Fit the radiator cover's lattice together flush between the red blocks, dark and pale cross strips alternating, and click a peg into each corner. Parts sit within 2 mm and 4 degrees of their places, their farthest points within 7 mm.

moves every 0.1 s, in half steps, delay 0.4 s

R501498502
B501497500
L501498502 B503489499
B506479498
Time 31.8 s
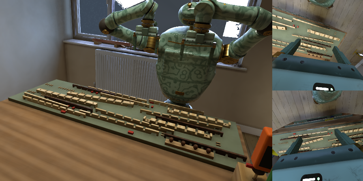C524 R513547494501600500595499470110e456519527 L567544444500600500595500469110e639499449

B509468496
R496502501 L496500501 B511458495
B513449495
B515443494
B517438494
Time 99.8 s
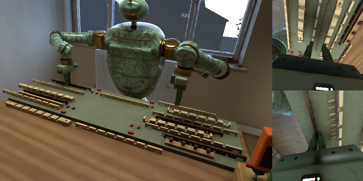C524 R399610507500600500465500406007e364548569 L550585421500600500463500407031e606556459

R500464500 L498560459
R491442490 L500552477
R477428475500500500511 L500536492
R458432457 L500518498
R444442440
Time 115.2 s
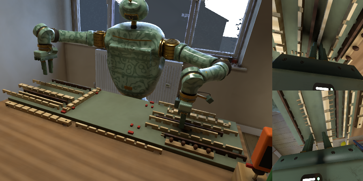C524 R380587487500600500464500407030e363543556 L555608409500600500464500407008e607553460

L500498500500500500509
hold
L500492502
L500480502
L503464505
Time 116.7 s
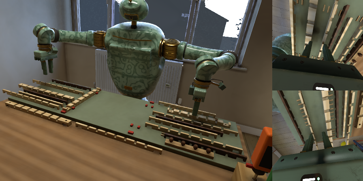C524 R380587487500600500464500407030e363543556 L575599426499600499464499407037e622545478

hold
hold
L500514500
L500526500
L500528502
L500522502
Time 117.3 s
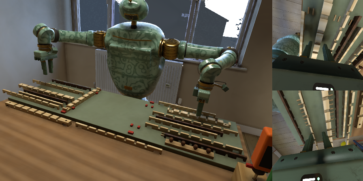C524 R380587487500600500464500407030e363543556 L581603432499600500464500407037e627542487

L500514500
L500506500
hold
hold
L500498500500500500464
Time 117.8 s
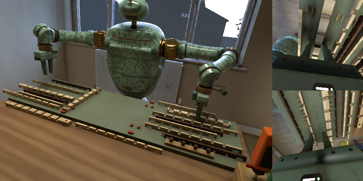C524 R380587487500600500464500407030e363543556 L581608432499600500464500407037e626542487

hold
hold
L500500502
L500496502
L500484502
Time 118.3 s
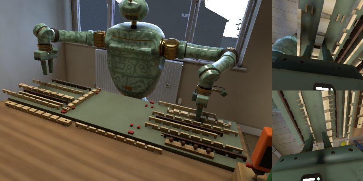C524 R380587487500600500464500407030e363543556 L580609431499600500464500407021e626542486

L498468500500498500500
L490456500500492500500
L480454501500486500500
L463466501500476500500
L451482500500466500500
L444494500500462500500
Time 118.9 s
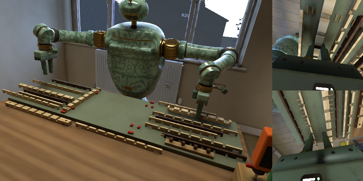C524 R380587487500600500464500407030e363543556 L580605432499600500465500406022e627542487

L444498500500462500500
L444498500500462502500
L444498500500462502500
L444498500500462500500
L444500500500462500500
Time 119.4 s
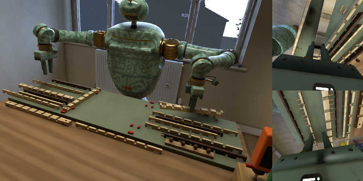C524 R380588487500600500464500407030e363543556 L569599431500600500491500400022e624544481

L445500501500462500500
L445498501500462500500
L444498500500462502500
L446500499500462502500
L446498499500462500500e462500462
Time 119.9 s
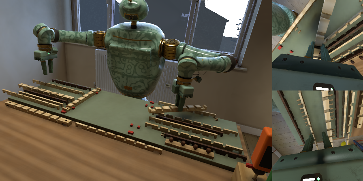C524 R380587487500600500464500407030e363543556 L554599431500600500525500403022e617548470

L445498501500462500500e460496463
L444498500498462500500
L446500499498462500500
L447498501500462502500
L445498501500462502500
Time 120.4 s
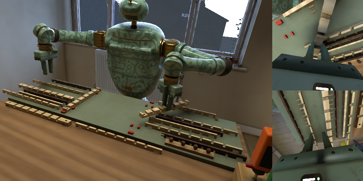C524 R380587487499600500464500407030e363543556 L540598431500600500557500418022e607551459

L445500501500462500500
L446502499500462500500
L451512500500466500500
L459522500500472500500
L475528500499484502500
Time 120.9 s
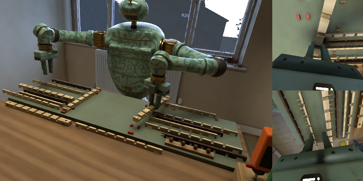C524 R380587487499600500464500407030e363543556 L525598430500600500582500442022e596550451

L492528502499494502500
L500518502
hold
hold
L500500502
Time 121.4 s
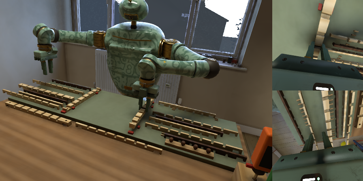C524 R380588487500600500464500407030e363543556 L515604430500600500593500463022e586551445

hold
hold
L500502502
L500506502
L500510502
L500510502
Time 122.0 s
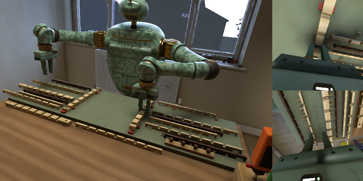C524 R380587487500600500464500407030e363543556 L515605430500600500593500463022e586552445

L500510502
L500510500
L500510500
L500510500
hold
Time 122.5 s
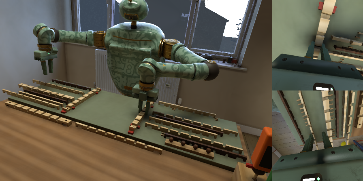C524 R380587487500600500464500407030e363543556 L515607430500600499593500463022e586554446

L500510500500500500500
hold
hold
L502508500500500500512
L502504500
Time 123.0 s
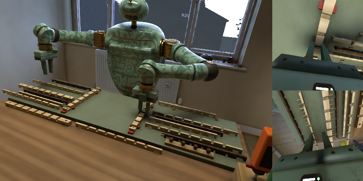C524 R380587487500600500464500407030e363543556 L515609430500600500593500463022e586554446

L500500500
L500490502
L500478502
L500464498500502500500
L491454490500512500500
L485454481500524500489
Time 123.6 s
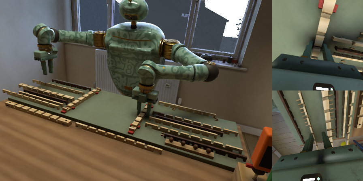C524 R380588486500600500464500407030e363543556 L515609430500600500593500463034e586555446

L481468472500532500500
L477486467500538500500
L475496465500540500500
L475500465500540500500
L475500465498538500500
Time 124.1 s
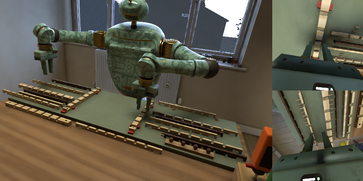C524 R380587487500600500464500407030e363543556 L514600428500600500589500455032e584550444

L475500467498538500500
L475498467498540500500
L475498465498540500500
L477500465500540500500
L475500467500540500500e460518496
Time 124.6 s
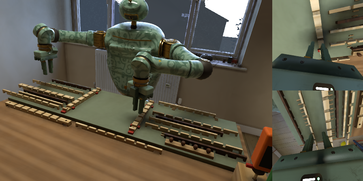C524 R380587487500600500464500407030e363543556 L507599419500600500568500427023e575552442

L475500467498540500500
L475498467498538500500
L477498465498538500500
L477498465498540500500
L475500467498540500500
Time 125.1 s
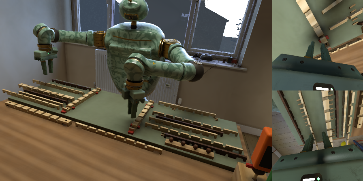C524 R380587487500600500464500407030e363543556 L500599410500600501538501407023e565555440

L475498467498540500500
L475500465498540500500
L477502465498538500500
L477512467498536500500
L478522468498534500511
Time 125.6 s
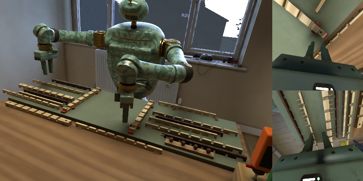C524 R380587487499600500464500407030e363543556 L494598400500600500502500400023e554557439

L484534479498524500500
L494536491498512500500
L500522498
hold
L500498500
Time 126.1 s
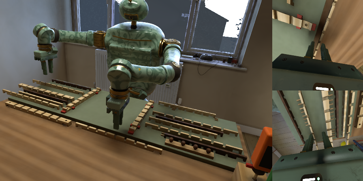C524 R380587487499600500464500407030e363543556 L488601391500600500468500405024e540557441

hold
hold
hold
L500512500500500500489
L500526500
L500530502
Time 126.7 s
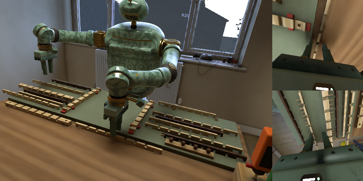C524 R380587487500600500464500407030e363543556 L487606390500600500463500407034e538559441

L500522502
L500512502
L500504500
hold
hold
L500498502500500500478
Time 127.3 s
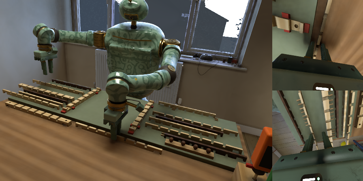C524 R380588487500600500464500407030e363543556 L487612390500600500463500407023e537562442

hold
hold
hold
hold
L502484500
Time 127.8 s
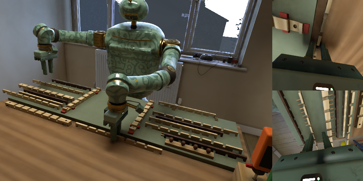C524 R380587487500600500464500407030e363543556 L487612390500600500463500407018e537562442

L502468500
L500452500
L498446507
L489448523
L479458547
L466472570
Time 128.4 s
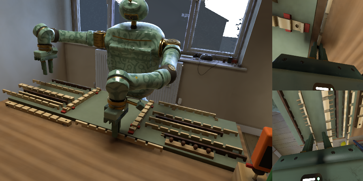C524 R380587487500600500464500407030e363543556 L487608390500600500463500407008e538561442

L456486587
L452496597
L452500597
L455506592
L460512580
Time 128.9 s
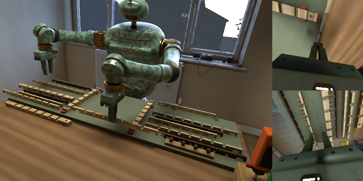C524 R380588487500600500464500407030e363543556 L481598401500600499463499407008e540558441

L471520557
L483522531
L495514514
L499504504
hold
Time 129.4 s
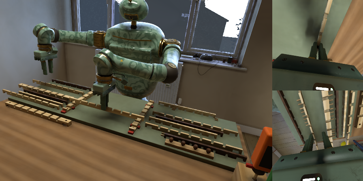C524 R380588487500600500464500407030e363543556 L470600423500600499463499407008e539559441

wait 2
L500500502
L500502502
L502506500
L502510500
L500510502
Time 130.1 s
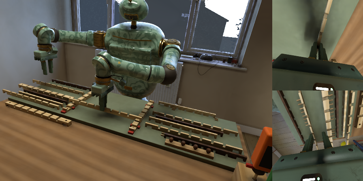C524 R380588487500600500464500407030e363543556 L468602426500600500463500407008e538561442

L500510502
L500510502
L500512500
L500512500
L500512502
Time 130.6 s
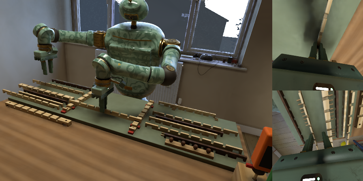C524 R380587487500600500464500407030e363543556 L468605426500600500463500407008e538562442

L500512502
L502512501
L502512500
L502510500
hold
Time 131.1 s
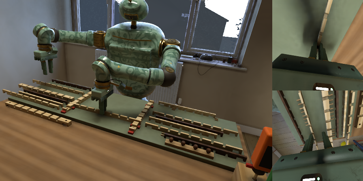C524 R380588487500600500464500407030e363543556 L468608426500600500463500407008e538564443

hold
L502508500500500498512
L502504500
L500496500
L500488502
L500480502
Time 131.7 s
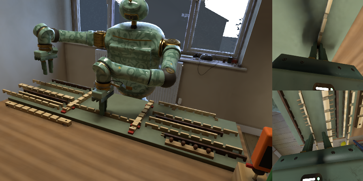C524 R380587487500600500464500407030e363543556 L468608426499600500463500407008e538565443

L504468499
L525456492
L551452483500500500503
L578466472e569486487
L595482466e583500494
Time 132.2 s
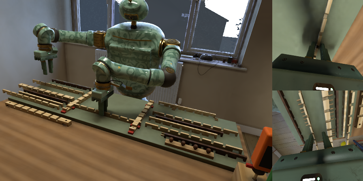C524 R380587487500600500464500407030e363543556 L468607426500600500463500407020e538564443

L602494464
L602496464
L602498464
L602498464
L602498464
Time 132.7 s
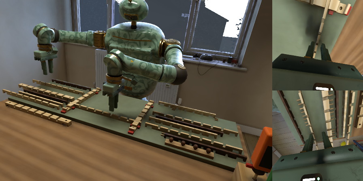C524 R380588487500600500464500407030e363543556 L483599420500600499463499407023e551560440

L600498465e569506520
L600498465
L602498462
L602498462
L600498465
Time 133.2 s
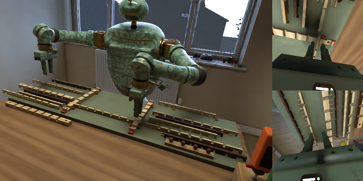C524 R380588487500600500464500407030e363543556 L510598411500600500463500407023e573560442

L600498465
L600498465
L595504466
L583512471
L557520480
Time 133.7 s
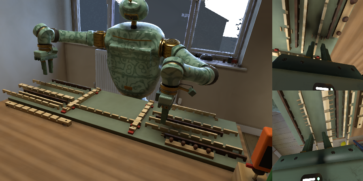C524 R380587487500600500464500407030e363543556 L537598401500600500463500407023e589560448

L531524490
L510516498
hold
hold
hold
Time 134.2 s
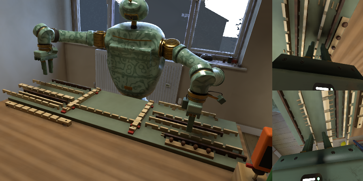C524 R380587487500600500464500407030e363543556 L559600393499600500463500407023e597560453

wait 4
L498512500
L500526500
L500530502e497522505
L500522502
L500512502
